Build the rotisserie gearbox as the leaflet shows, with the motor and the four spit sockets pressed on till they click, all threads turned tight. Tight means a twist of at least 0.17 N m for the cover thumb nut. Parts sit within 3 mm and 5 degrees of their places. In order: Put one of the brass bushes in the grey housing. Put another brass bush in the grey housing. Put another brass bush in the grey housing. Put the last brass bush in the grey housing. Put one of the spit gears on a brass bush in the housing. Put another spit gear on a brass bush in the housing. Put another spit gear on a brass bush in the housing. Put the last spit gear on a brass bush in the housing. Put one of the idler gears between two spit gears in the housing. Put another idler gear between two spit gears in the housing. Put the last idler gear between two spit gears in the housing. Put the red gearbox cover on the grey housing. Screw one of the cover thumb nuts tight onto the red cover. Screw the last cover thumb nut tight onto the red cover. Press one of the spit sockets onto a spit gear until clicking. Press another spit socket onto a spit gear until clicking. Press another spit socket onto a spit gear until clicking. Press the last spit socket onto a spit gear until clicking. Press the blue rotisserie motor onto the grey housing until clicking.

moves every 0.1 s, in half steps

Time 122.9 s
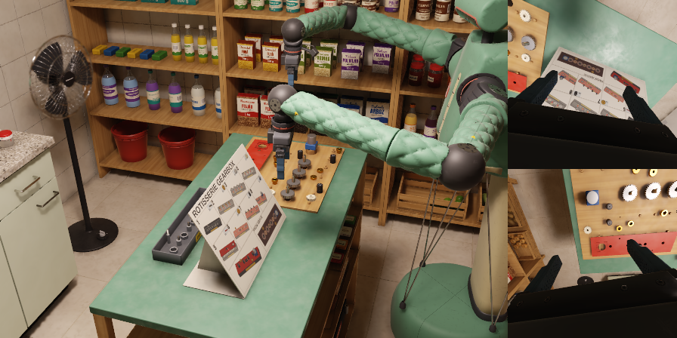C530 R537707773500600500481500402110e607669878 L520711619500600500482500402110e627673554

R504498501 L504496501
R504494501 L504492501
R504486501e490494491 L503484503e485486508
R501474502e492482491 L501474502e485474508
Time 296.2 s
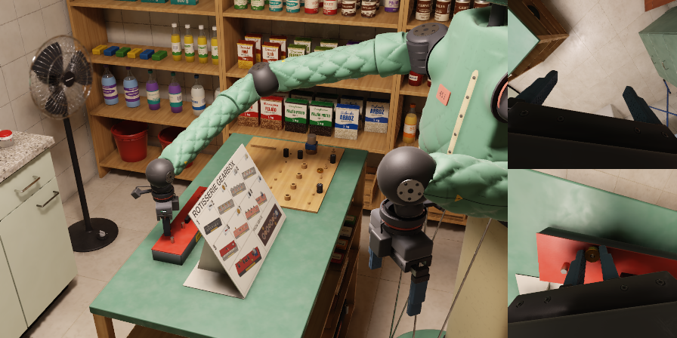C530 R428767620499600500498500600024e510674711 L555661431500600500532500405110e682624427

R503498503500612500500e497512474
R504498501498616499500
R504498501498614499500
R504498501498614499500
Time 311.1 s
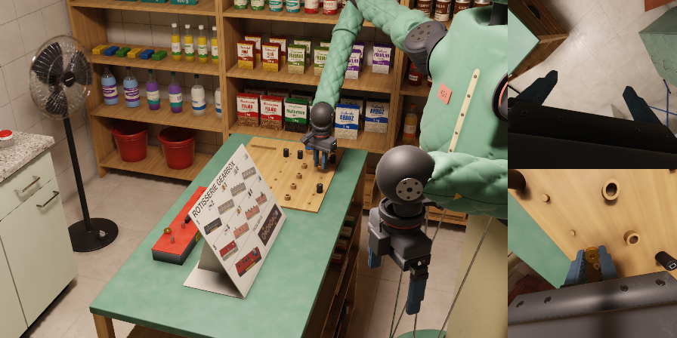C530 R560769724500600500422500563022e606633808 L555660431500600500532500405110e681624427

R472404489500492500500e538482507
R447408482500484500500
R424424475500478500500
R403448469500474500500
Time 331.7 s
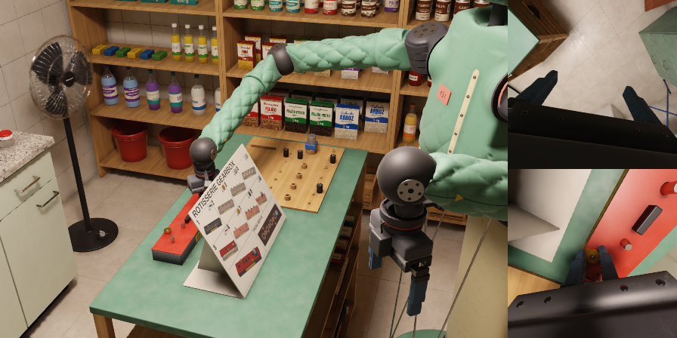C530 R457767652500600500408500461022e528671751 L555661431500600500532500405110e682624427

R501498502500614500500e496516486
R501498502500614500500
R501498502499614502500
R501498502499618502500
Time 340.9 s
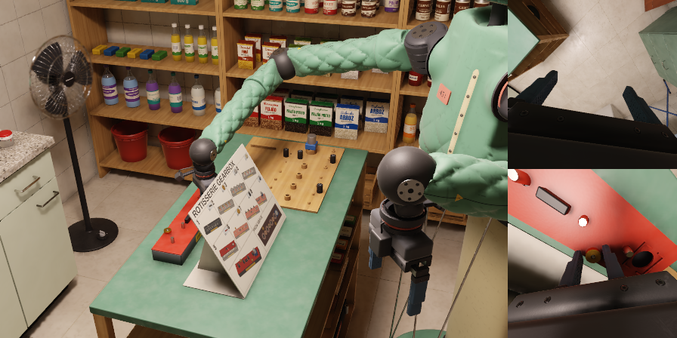C530 R457767652500600500444500583033e530675751 L555661431500600500532500405110e682624427

R501498504500390500500
R503498503500386500500
R501496502500386500500e488492486
R501498502500386500500
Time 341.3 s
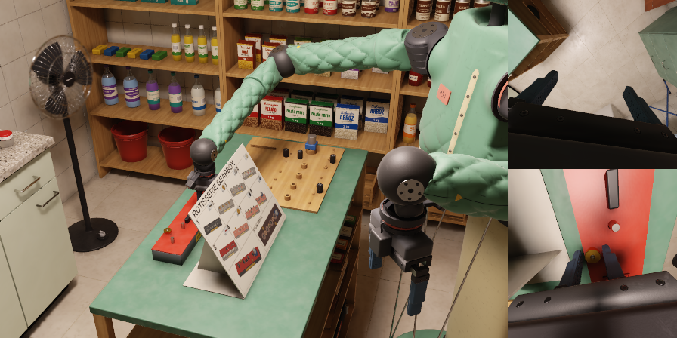C530 R457767652499600500401499517033e529673751 L555661431500600500532500405110e682624427

R501496502501388498500
R503500503501400498500
R499496502500428500500e488496484
R501498502500458500467
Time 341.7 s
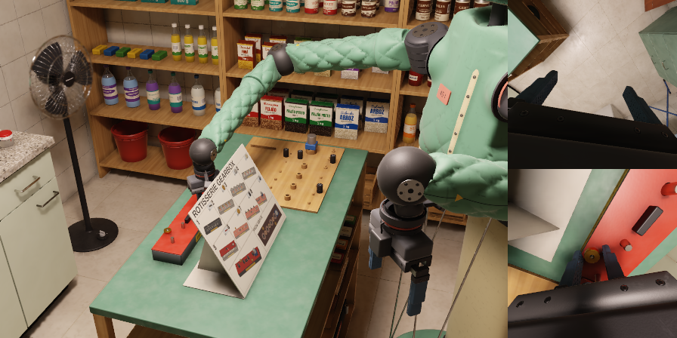C530 R457767652500600500408500460033e528671750 L555661431500600500532500405110e682624427

hold
R503498503500496500500
hold
hold
hold
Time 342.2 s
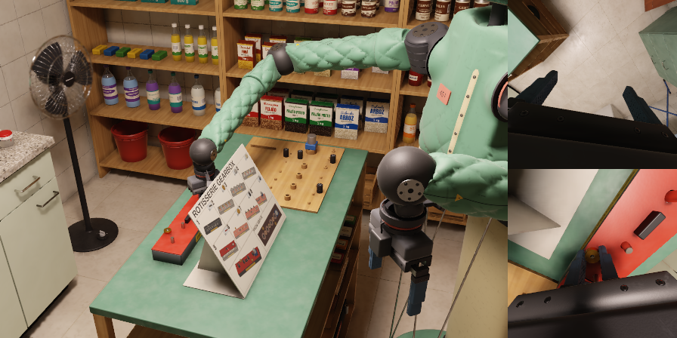C530 R457767652500600501412500453022e528671750 L555661431500600500532500405110e682624427

R499498502498518499500
R499498502498560499500
R501498502499596502500
R501498502499612502500e495512488
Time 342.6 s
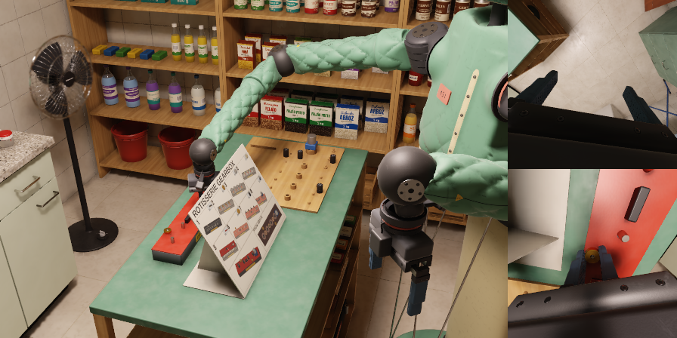C530 R457767652500600500401500488022e528672750 L555661431500600500532500405110e682624427

R501498502499616502500
R501498502499614502500
R501498502499616502500
R501498502499616502500
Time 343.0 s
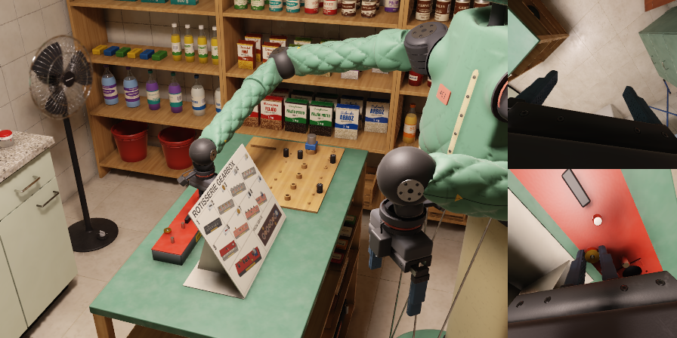C530 R457767652500600500431500573022e529674751 L555661431500600500532500405110e682624427

R501498502499616502500e497516489
R502498501499616502500
R502498501499616502500
R502498501499614502500
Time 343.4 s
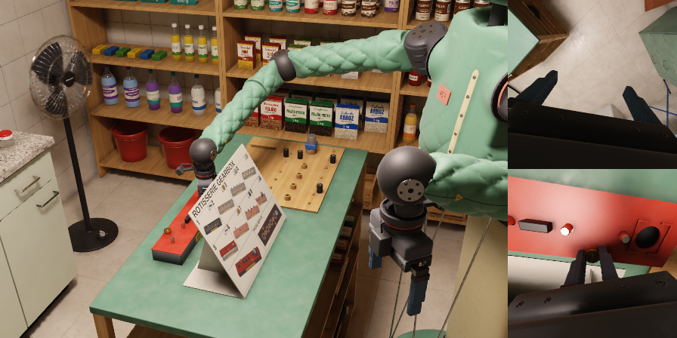C530 R457767652500600500496500600022e530677751 L555661431500600500532500405110e682624427

R502498501499616502500e498518487
R502498501499616502500
R502498501498616499500
R502498501498618501500
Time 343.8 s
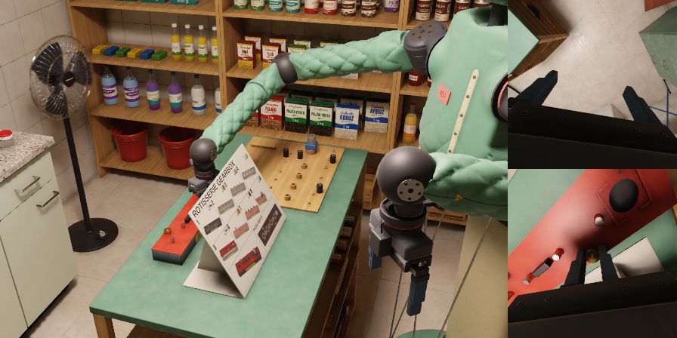C530 R457767652500600501571500570022e532680751 L555661431500600500532500405110e682624427

R502498501499616502500e500520487
R502498501499618502500
R502498501498606501500
R500498500498586501500
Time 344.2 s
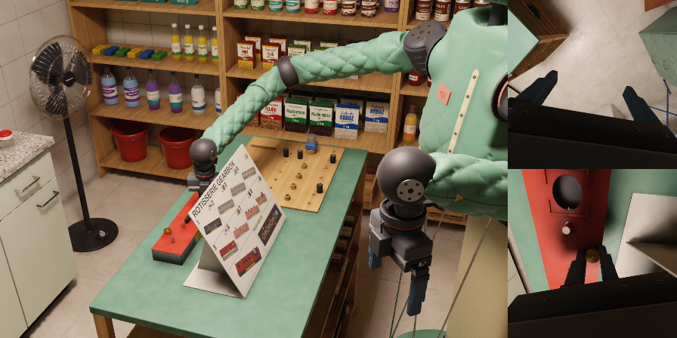C530 R457767653500600501599500489022e533683751 L555661431500600500532500405110e682624427

R500498500499556502500
R500498500500530500500
hold
hold
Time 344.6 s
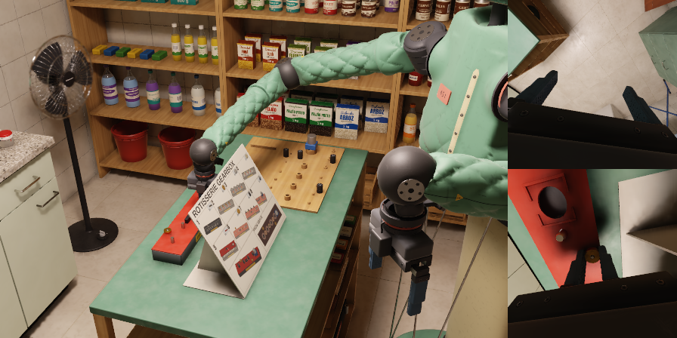C530 R457767653500600501595500470022e533685751 L555661431500600500532500405110e682624427

R500498500499498502511
hold
hold
hold
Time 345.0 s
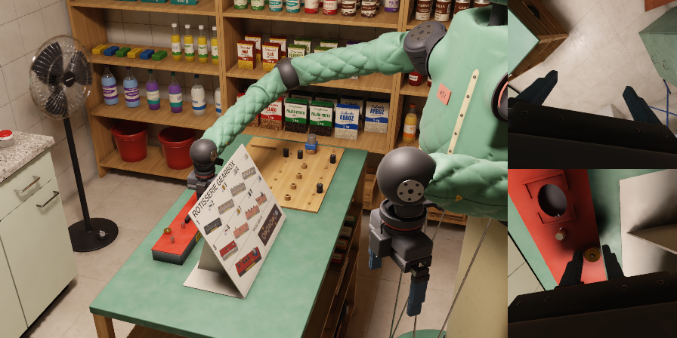C530 R457767652499600501596501471033e533685751 L555661431500600500532500405110e682624427

R503496503500496500500
R503496503500462500500e489494488
R501498502500420500500
R499498502501392498500
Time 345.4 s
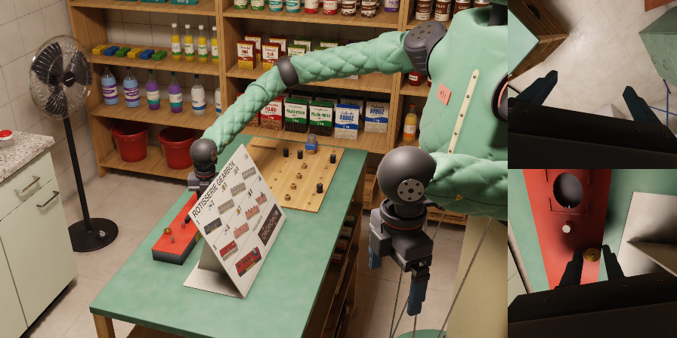C530 R457767652499600501600501507033e533683751 L555661431500600500532500405110e682624427

R501498502501384498500
R501496502500386500500e485486487
R501498502500384500500
R501498502500384500500
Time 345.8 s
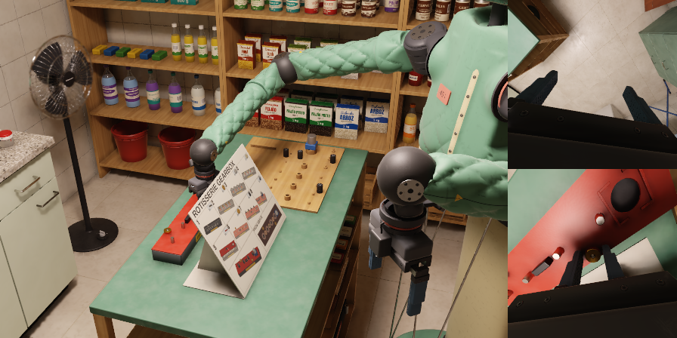C530 R457767652499600500563500578033e531680751 L555661431500600500532500405110e682624427

R501496502500386500500
R503498503500384500500
R501498502501384498500e486488485
R501498502501386498500
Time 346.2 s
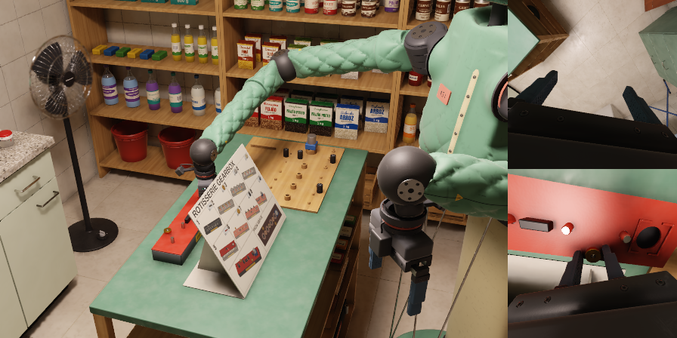C530 R457767652500600500486500599033e530677751 L555661431500600500532500405110e682624427

R501496502500386500500
R501498502500384500500
R501496502500386500500
R501498502500392500500e488490486
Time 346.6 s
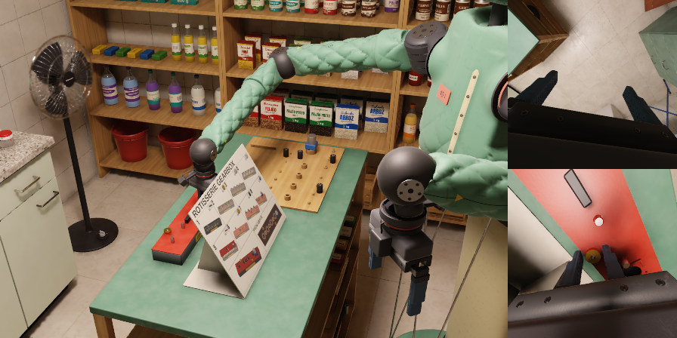C530 R457767652499600500418499557033e529675751 L555661431500600500532500405110e682624427

R501498504500422500500
R501498504500452500467
R503498503500478500500
hold
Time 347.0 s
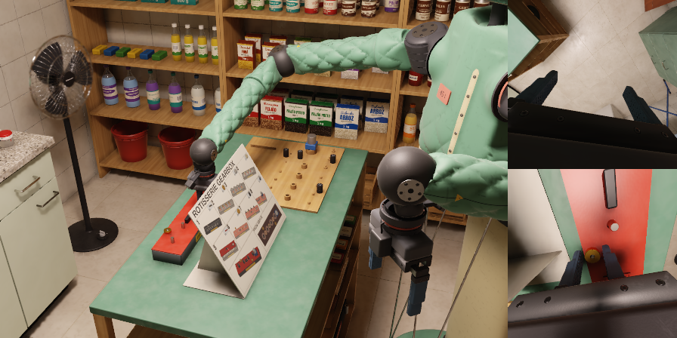C530 R457767652499600500404499529024e529673751 L555661431500600500532500405110e682624427

hold
hold
hold
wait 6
R503498505498544499500
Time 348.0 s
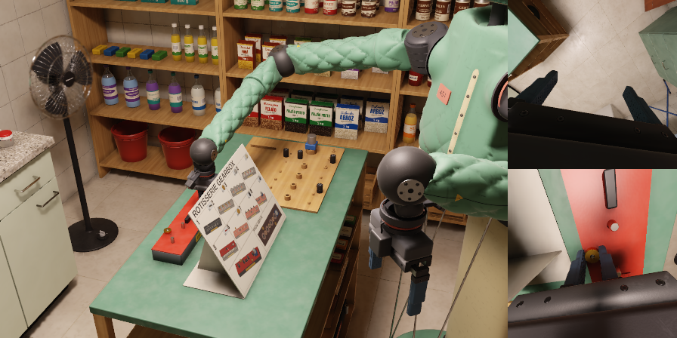C530 R457767652499600500405499531022e529673751 L555661431500600500532500405110e682624427

R503498505498586499500
R503498505500606500500
R503498503500610500500e496516486
R503498503500612500500
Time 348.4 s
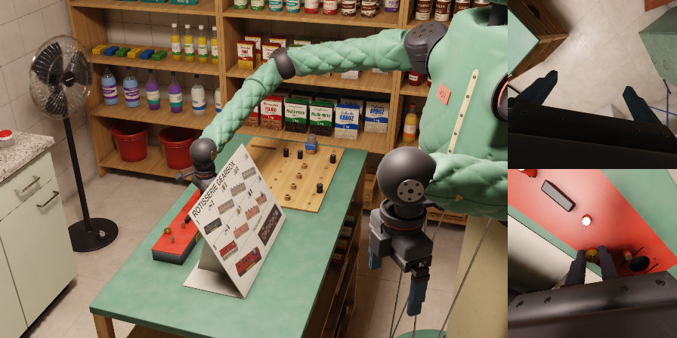C530 R457767652499600500443500582022e530675751 L555661431500600500532500405110e682624427

R503498503500610500500
R503498503498608499500
R503498503498612499500e496518486
R503498503500610500500
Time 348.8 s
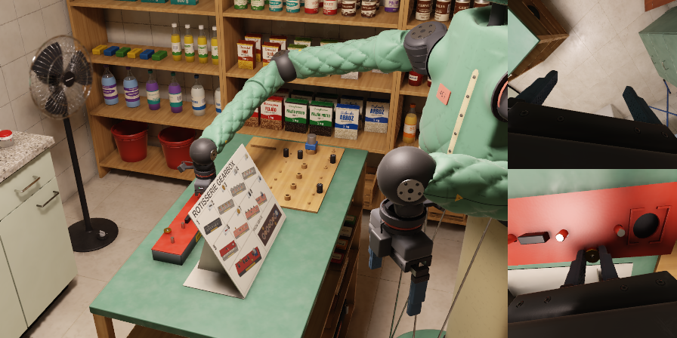C530 R457767652500600500527500596022e531678751 L555661431500600500532500405110e682624427

R503498503500608500500
R503498503499610502500
R501498502499610502500
R501498502500614500500e496518484
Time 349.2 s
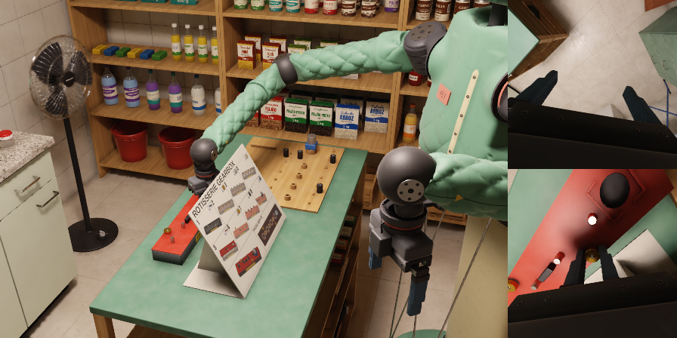C530 R457767652499600500586501551024e532681751 L555661431500600500532500405110e682624427

R501498502498612499500
R501498502498592499500
R501498502500568500500
R501498502500536500500
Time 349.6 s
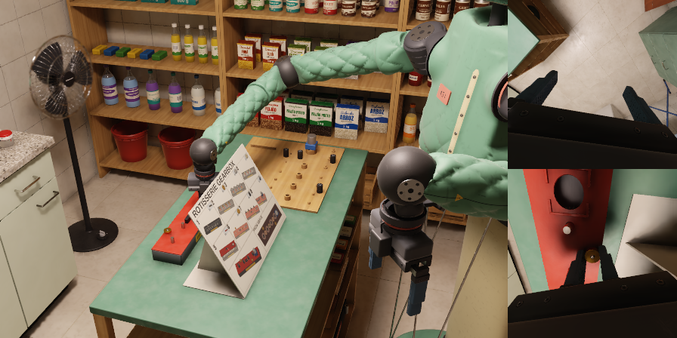C530 R457767653500600500600500498023e533683751 L555661431500600500532500405110e682624427

hold
hold
R502498501500502500510
hold
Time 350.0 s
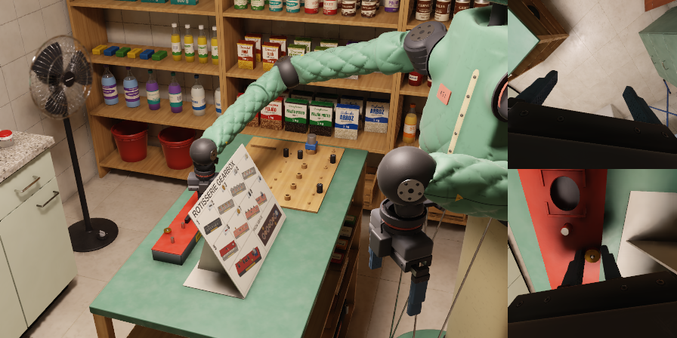C530 R457767652500600500600500492033e533683751 L555661431500600500532500405110e682624427

hold
hold
R501494504
R503476505500498500500
R503454511500496500500
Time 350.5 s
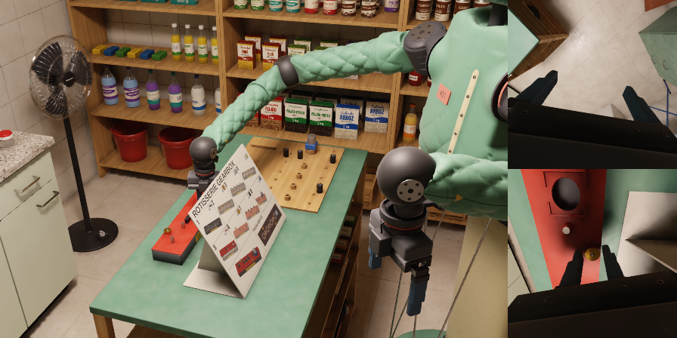C530 R458764653500600501600500493033e533683751 L555661431500600500532500405110e682624427

R506446535500484500500
R507450561500472500500
R510466578500464500500
R511480583500462500500e525470543
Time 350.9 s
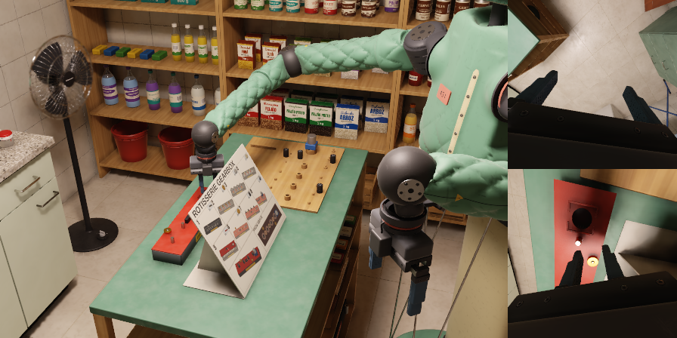C530 R459756665499600501599501513033e537677760 L555661431500600500532500405110e682624427

R513494581500460500500
R515496576500460500500
R523500568501460498500
R531498557501462498500
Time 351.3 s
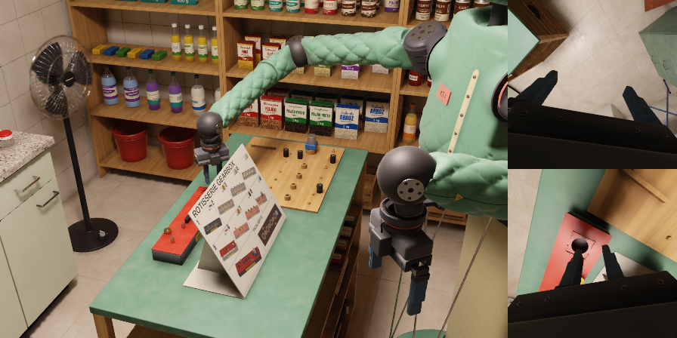C530 R462756678499600501593500537033e544671770 L555661431500600500532500405110e682624427

R540498548500462500500
R546498541500462500500
R555498533498460499500
R559498526498460499500
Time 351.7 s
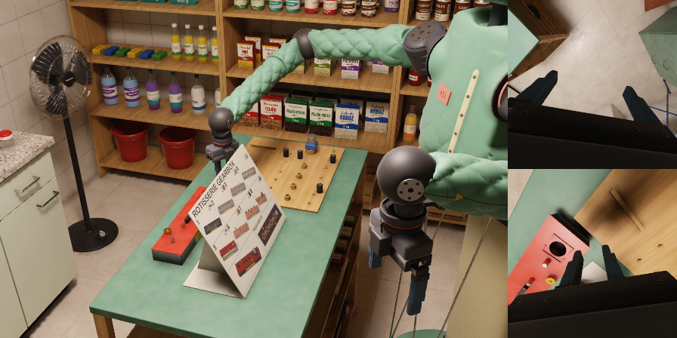C530 R472756687499600500577501564033e552667778 L555661431500600500532500405110e681624427

R562498523500462500500
R564498517500462500500
R567498512501462498500
R572498511501462498500
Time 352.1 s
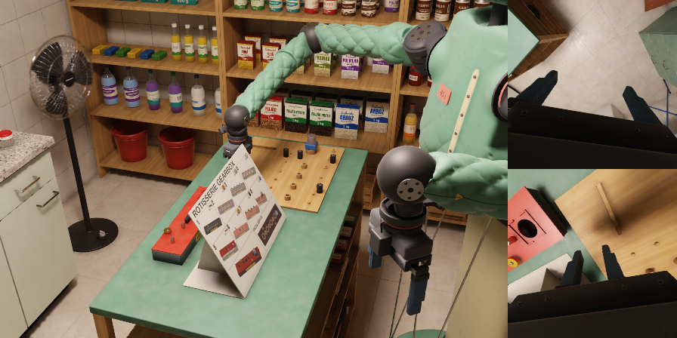C530 R485756690500600500557500582033e560663785 L555661431500600500532500405110e681624427

R575498508500462500500
R577498507500460500500
R577498500500462500500e520484517
R580498499501462498500e517484513
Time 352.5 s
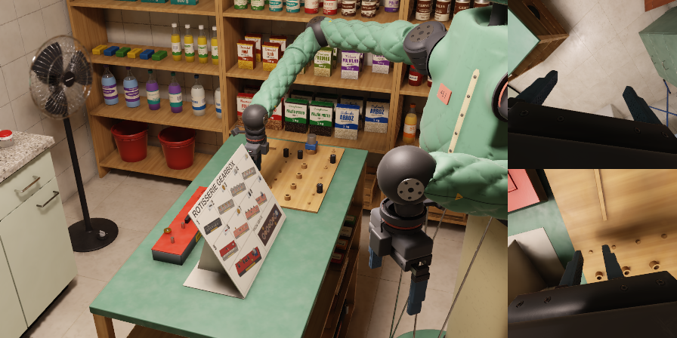C530 R501756691499600500532500595033e566659790 L555660431500600500532500405110e681624427

R582498500501462498500
R582498498499460498500
R582498500498462499500
R582498500500462500500
